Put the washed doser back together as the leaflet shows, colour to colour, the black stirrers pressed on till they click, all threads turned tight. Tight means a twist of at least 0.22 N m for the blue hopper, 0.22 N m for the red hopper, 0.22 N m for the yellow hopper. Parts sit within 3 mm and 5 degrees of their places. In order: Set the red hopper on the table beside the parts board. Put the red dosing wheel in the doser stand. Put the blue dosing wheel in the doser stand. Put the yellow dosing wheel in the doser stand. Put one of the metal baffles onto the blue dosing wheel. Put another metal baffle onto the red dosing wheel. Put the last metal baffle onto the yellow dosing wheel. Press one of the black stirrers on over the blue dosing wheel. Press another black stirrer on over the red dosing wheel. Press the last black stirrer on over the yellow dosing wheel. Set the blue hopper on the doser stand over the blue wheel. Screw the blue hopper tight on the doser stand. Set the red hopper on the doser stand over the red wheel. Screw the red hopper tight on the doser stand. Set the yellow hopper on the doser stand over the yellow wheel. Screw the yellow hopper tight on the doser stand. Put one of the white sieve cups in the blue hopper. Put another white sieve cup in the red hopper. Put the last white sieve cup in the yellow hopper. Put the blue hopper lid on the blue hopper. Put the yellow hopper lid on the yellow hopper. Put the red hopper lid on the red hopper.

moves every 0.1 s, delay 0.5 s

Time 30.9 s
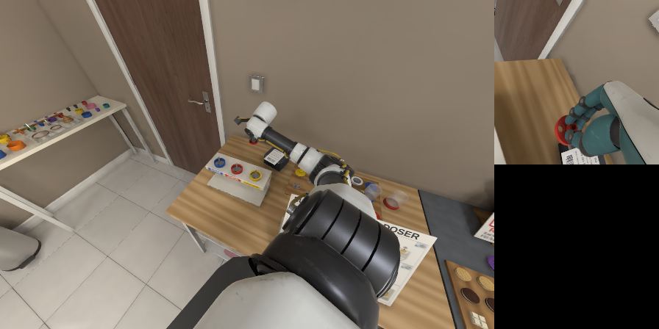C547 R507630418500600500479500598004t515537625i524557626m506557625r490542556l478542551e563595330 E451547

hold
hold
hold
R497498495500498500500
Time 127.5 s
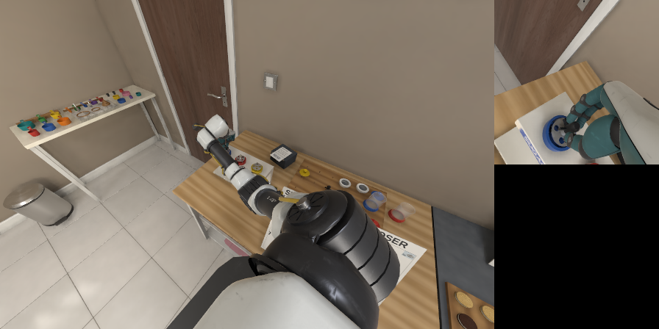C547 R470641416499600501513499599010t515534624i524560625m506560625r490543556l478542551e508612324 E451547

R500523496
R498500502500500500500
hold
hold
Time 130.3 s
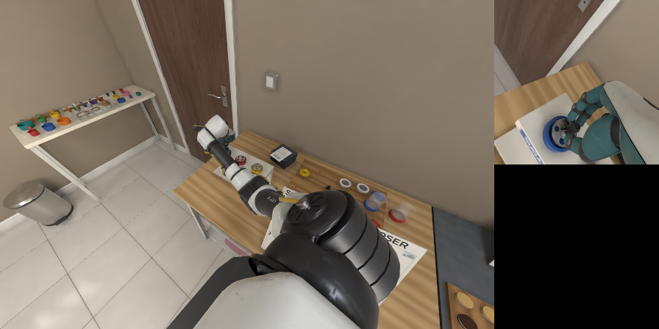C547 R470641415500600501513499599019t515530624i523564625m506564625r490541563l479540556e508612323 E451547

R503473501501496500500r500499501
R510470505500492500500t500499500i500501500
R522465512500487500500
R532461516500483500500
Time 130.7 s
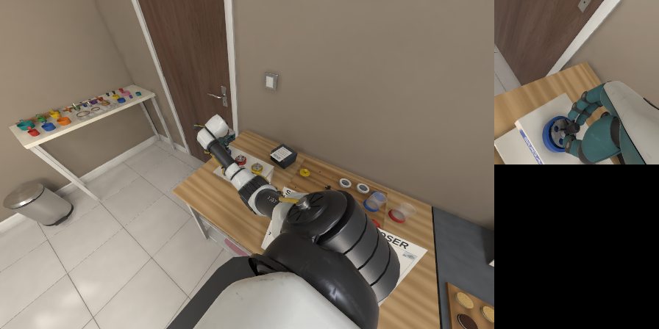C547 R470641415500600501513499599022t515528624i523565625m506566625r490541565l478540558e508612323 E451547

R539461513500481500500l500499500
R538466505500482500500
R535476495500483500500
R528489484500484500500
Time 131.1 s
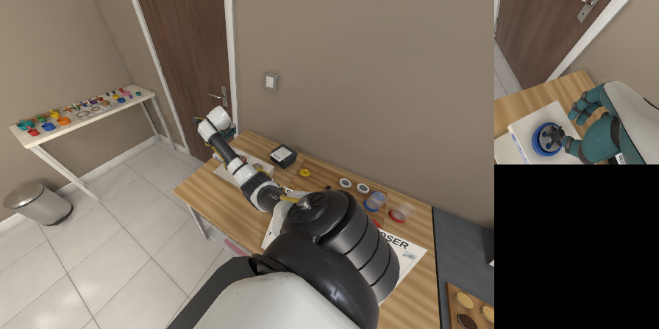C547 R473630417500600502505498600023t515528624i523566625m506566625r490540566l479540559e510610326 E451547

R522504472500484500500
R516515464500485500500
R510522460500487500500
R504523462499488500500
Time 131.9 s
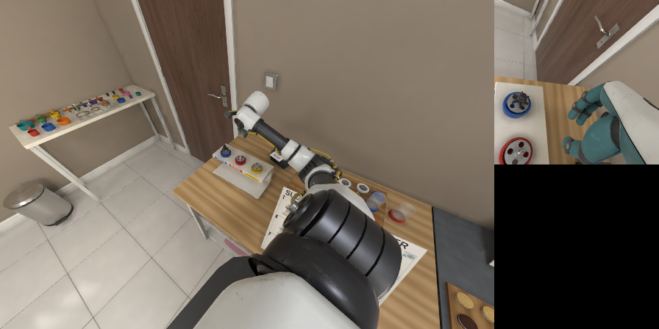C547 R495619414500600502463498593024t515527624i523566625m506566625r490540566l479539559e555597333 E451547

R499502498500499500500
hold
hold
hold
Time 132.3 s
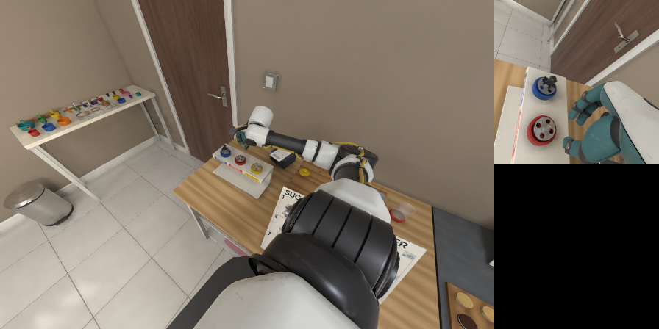C547 R495627401500600502450498586024t515527624i523566625m506566625r490540566l479539559e573584330 E451547

R499498499
hold
hold
R498499500
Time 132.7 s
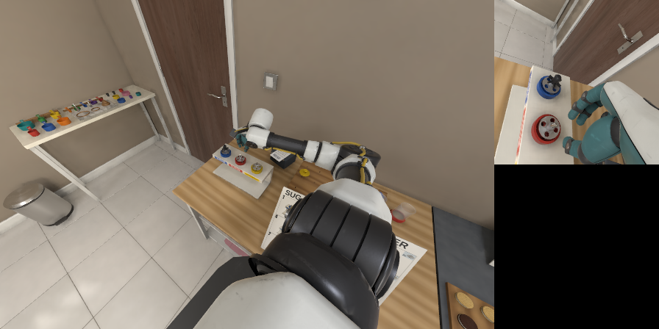C547 R495628400499600502448498586024t515527624i523566625m506566625r490540566l479539559e574583330 E451547

hold
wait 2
B500500499
B502502491
B506505477
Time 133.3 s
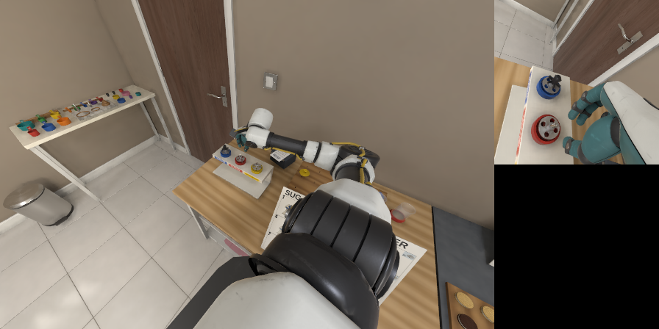C547 R495628400499600502448498586024t515527624i523566625m506566625r490540566l479539559e573584330 E451547

B510508462
B513510449
B516513439
B518514430
B519515426
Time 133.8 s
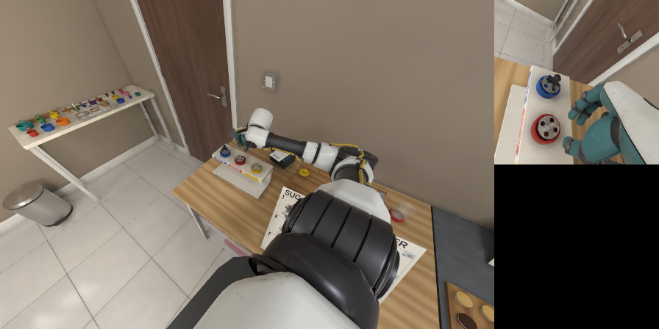C547 R495629400499600502448498586024t515527624i523566625m506566625r490540566l479539559e573585329 E451547

B519515426
B518514429
B517513435
B514511446
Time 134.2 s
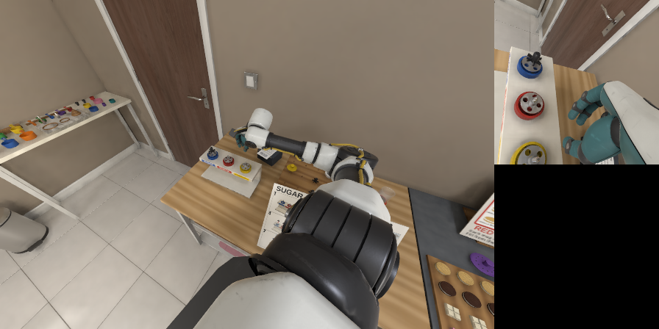C547 R495628400499600502448498586024t515527624i523566625m506566625r490540566l479539559e573585329 E451547

B511509458
B506505473
hold
hold
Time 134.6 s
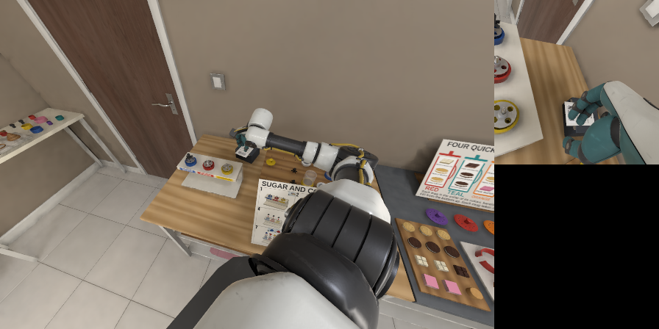C547 R495628400499600502448498586024t515527624i523566625m506566625r490540566l479539559e573585330 E451547

hold
hold
hold
R499505499499498499500
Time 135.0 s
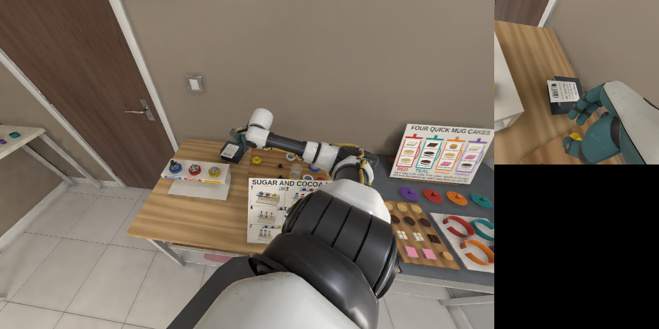C547 R495629400499600502448498586024t515527624i523566625m506566625r490540566l479539559e574585330 E451547

R501513500498495499500
R505523500499491499500
R509531500500488500500
R516538501500485500500
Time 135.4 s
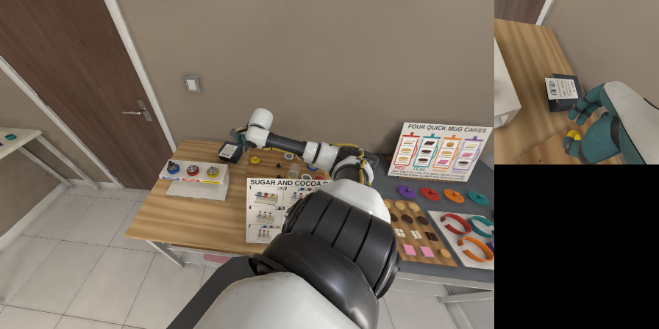C547 R495629400499600502448498586024t515527624i523566625m506566625r490540566l479539559e573585329 E451547

R522541504500482500500
R525539505500480500500
R526536506500480500500
R531530508500480500500
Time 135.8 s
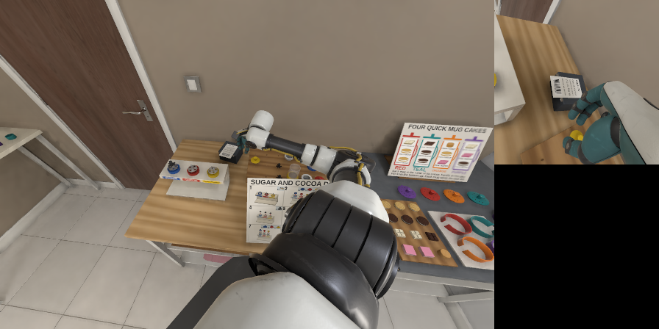C547 R496633400500600500443500582024t515527624i523566625m506566625r490540566l479539559e573588329 E451547

R539524510500480500500
R547518510501481500500
R553515506501481500500
R555512497500482500500
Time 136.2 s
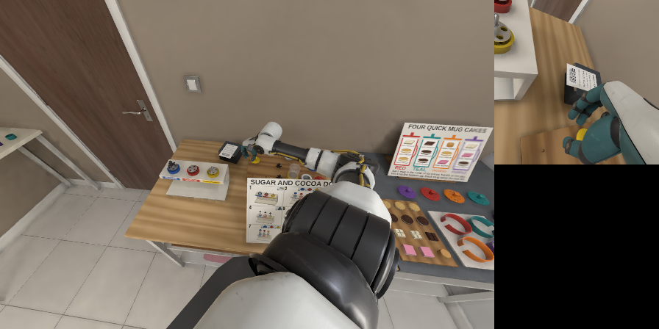C547 R504649402500600500426501567024t515527624i523566625m506566625r490540566l479539559e574588326 E451547

R553512489500484500500
R545514483500489500500
R535516481500493500500
R522515483
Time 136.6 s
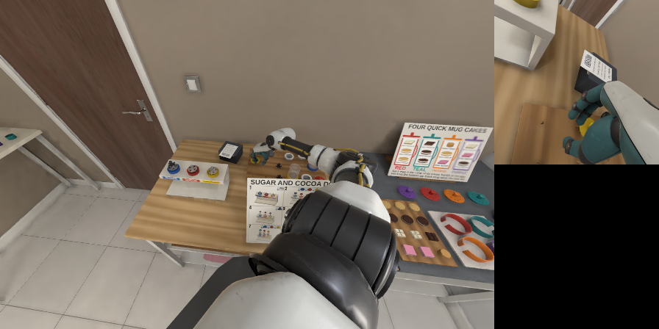C547 R519661406500600500411501545024t515527624i523566625m506566625r490540566l479539559e573587328 E451547

R511513488500500500500
R503508493
R500504496500501499500
R498500498500501499500
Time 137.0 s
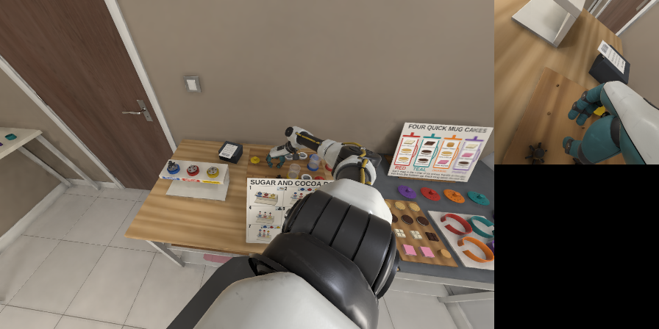C547 R539667404500600500403500526024t515527624i523566625m506566625r490540566l479539559e574583329 E451547

hold
R499498498
hold
hold
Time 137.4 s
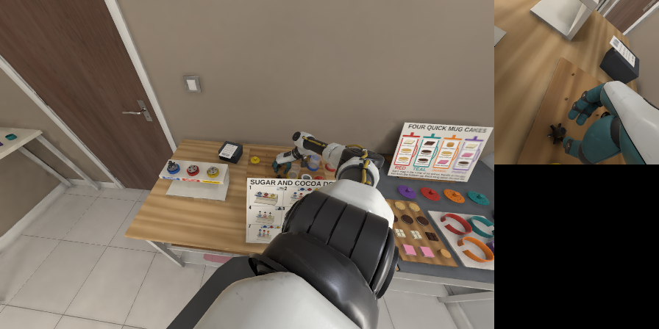C547 R545672400500600500403500524024t515527624i523566625m506566625r490540566l479539559e575584327 E451547

hold
hold
R499497498
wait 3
R500501499
R500505499
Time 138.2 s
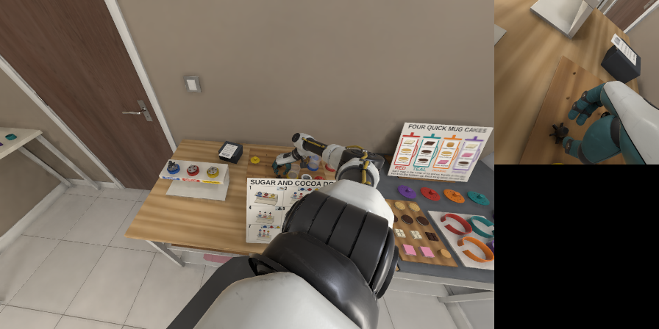C547 R545673399500600500403500525024t515527624i523566625m506566625r490540566l479539559e576585327 E451547

R499510498
R498512498
R499513498
R499511498t500505500i500496500m500496500
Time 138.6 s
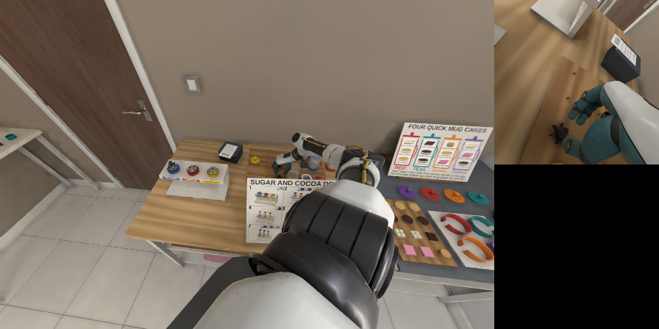C547 R546673399500600500403500525024t515527624i523566625m506566625r490540566l479539559e576584327 E451547

R499507498
R498503498i500496500m500496500
Rt500504500i500496500m500496500
Rt500504500i500496500m500496500
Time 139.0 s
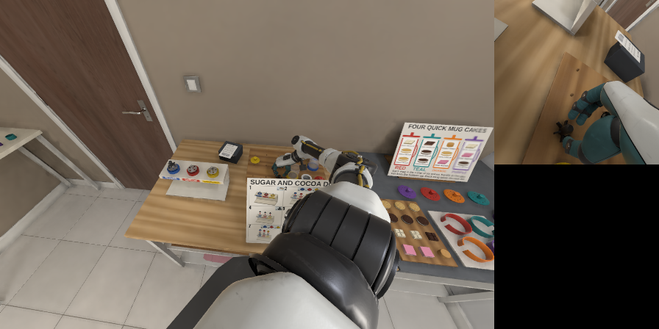C547 R546678399500600500403500525024t515527624i523566625m506566625r490540566l479539559e573589327 E451547

Ri500496500m500496500
Rt500499500i500495500m501500500
Ri500495500m500501500
Rt500502500i500499500m500499500
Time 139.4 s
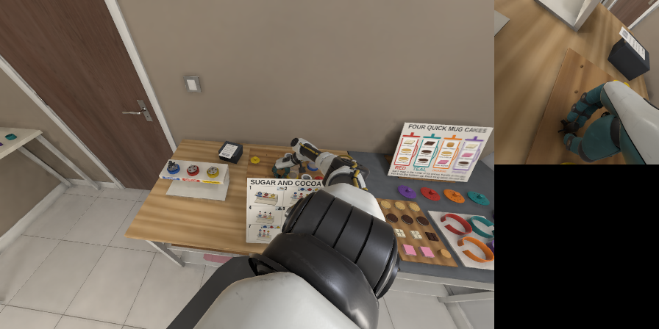C547 R546681399500600500403500524015t515532624i523562625m506562625r490540566l479539559e570593327 E451547

Rt500507498i499499499m500497499r500500499
R500495499t501508498i499499499m500496499r500500497l501500498
R500489499t501508498i499498499l501500497
R499482500t501508498i500496498m499495498r500500497
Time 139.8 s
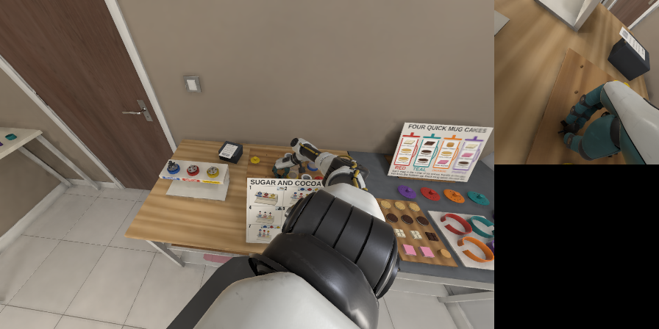C547 R546681399500600500403500525011t515532625i524558626m507559625r490540566l479539559e570593327 E451547

R497478501t500508498r500500497l501500497
R488475504500502500500t500508498r500500497
R475474510500505500500t500509497i499496499r500500497l500500498
R462477511500508500500r500500497l500500498
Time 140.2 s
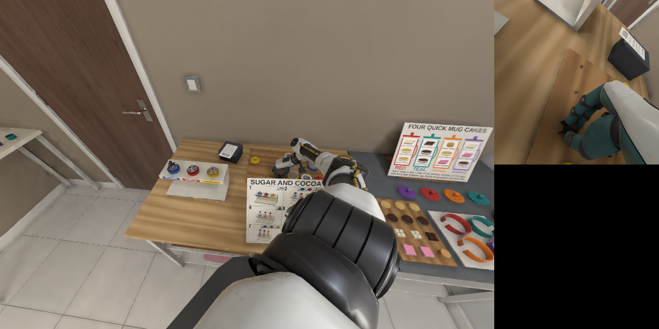C547 R546681399500600500403500525008t515535624i523557625m507559625r490540565l479539559e570593327 E451547

R453482507500510500500
R450486500500511500500t500508498r500501498l500501498
R448487492500512500500m500495498
R450483487500513501500t500509497i499495498
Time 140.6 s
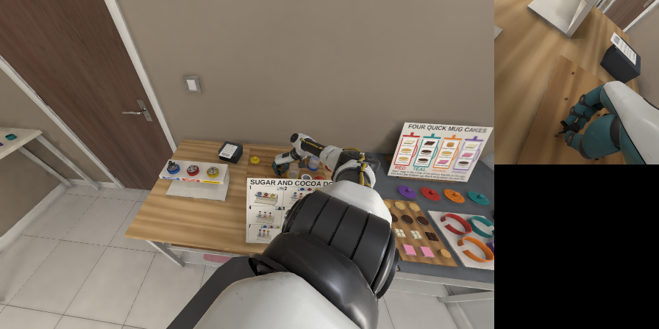C547 R543673401500600500403500526006t515536624i524557624m506558625r490540561l480539555e574587327 E451547

R452477484501513501500r499501499l500501499
R457472483501513501500
R462471482500512500500t501510497l500501499
R470475485500510500500t501511497m500494498r500501499l500501499
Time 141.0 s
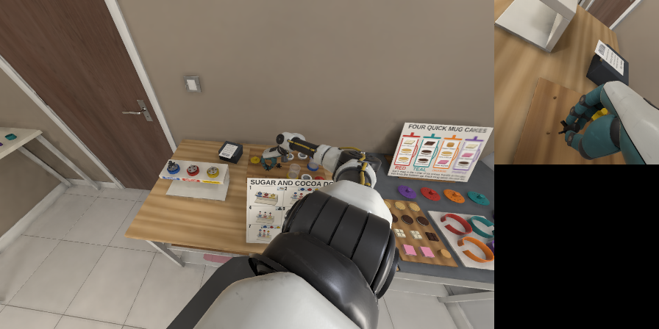C547 R525667403501600500408501539006t515536624i524557625m506558625r491540558l479539553e575586327 E451547

R478481488500507500500
R485486492500505500500t501511496r500502499
R491490495
R495494497
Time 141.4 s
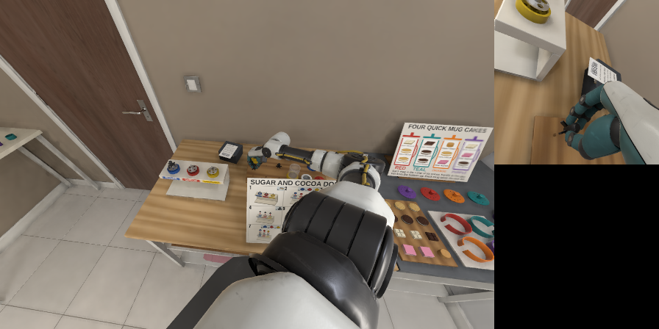C547 R507658397500600500416500554006t515536624i524556625m506558625r490541557l478541552e577587325 E451547

R498497498
hold
hold
hold
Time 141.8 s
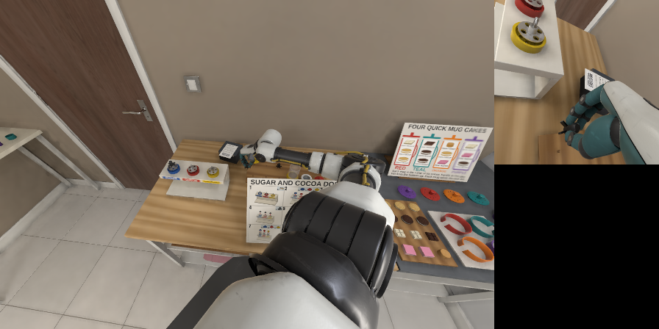C547 R500651393500600500421500562006t515536624i524556625m506558625r490542556l478541551e577587325 E451547

hold
R500500499
hold
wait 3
B507497501
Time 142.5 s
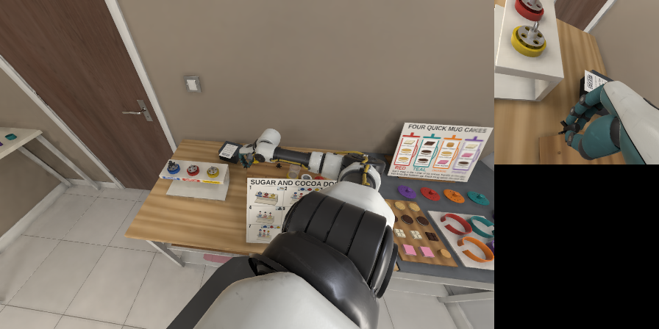C547 R499650393500600500421500562006t515536624i524556625m506558625r490543556l478541551e577587325 E451547

B516493503
B520491503
B517492503
hold
hold
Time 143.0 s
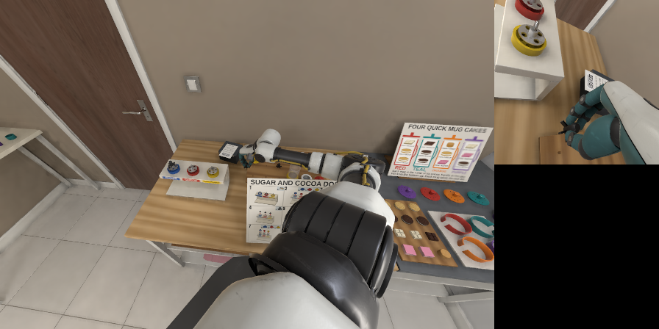C547 R499651393500600500421500562006t515536624i524556625m506558625r490543556l478541551e577587325 E451547

hold
Rt500511497m500494497
hold
hold
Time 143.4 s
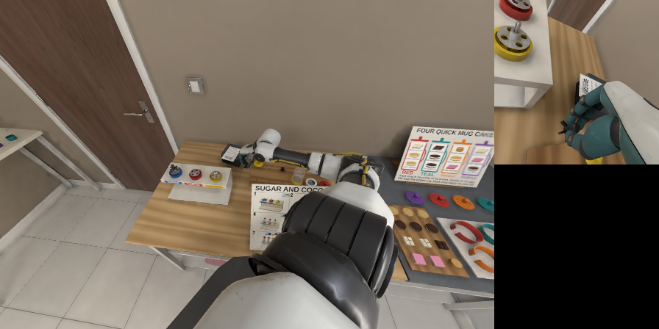C547 R500652392500600500421500562006t515536624i524556625m506558625r490543556l478541551e578588322 E451547

hold
hold
hold
hold
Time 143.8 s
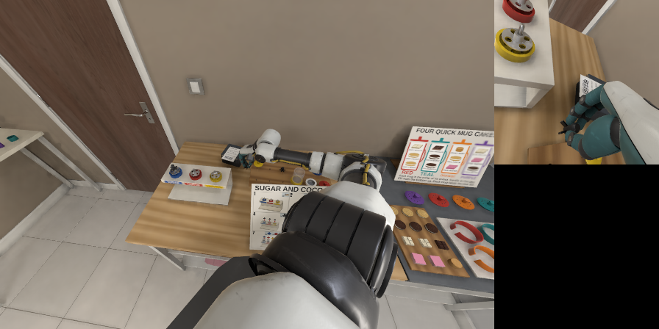C546 R499650393500600501421500561006t515536624i524556625m506558625r490543556l478541551e577586326 E451547

hold
R494495497
R488491496500501500500
R479484492500502500500
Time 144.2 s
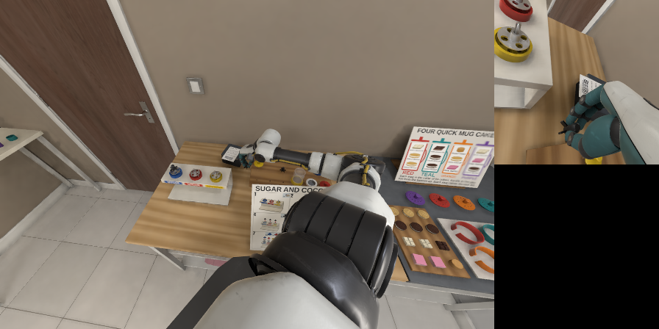C547 R499651392500600500421500562006t515536624i524556625m506558625r490543556l478541551e577587324 E451547

R472478488500502500500
R466471483500503500500
R463466479500503500500
R464463475500504500500
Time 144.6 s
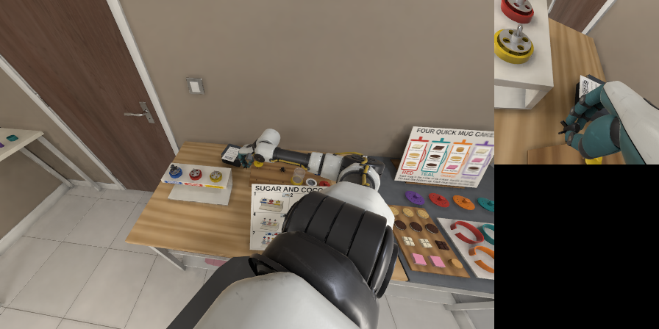C547 R498650392500600500421500562006t515536624i524556625m506558625r490543556l478541551e577588325 E451547

R467464470500504500500
R472468465500505500500
R474472462500505500500
R472479471500505500500
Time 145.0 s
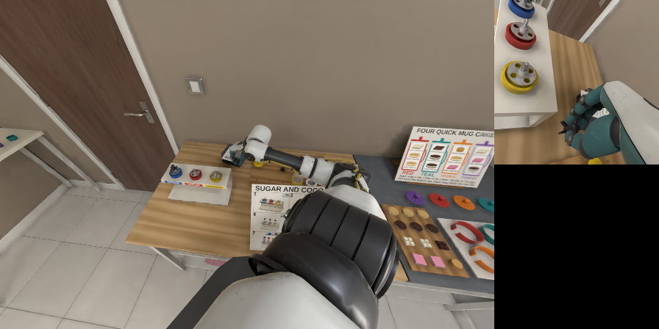C547 R487641387500600500424500564006t515536624i524556625m506558625r490543556l478541551e572595324 E451547

R467485483500505499500
R459492500500504499500
R454497514499504499500
R452505520500505499500
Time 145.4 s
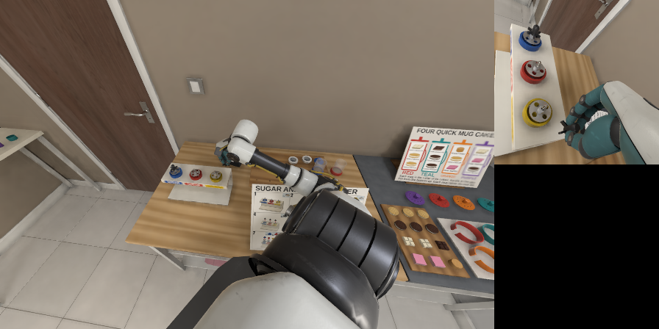C547 R476628375500600500428499569006t515536624i524556625m506558625r490543556l478541551e560607321 E451547

R451511519500506500500
R455517511501506500500
R463520505501506500500
R476520500501505500500
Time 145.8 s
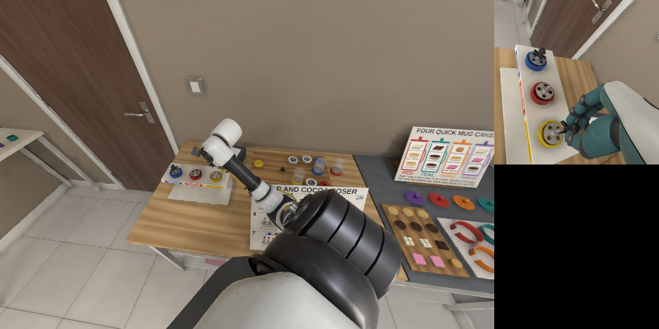C547 R462623371499600500432499574006t515536624i524556625m506558625r490543556l478541551e531623313 E451547

R487517499501504500500
R495510499
R499504499
hold
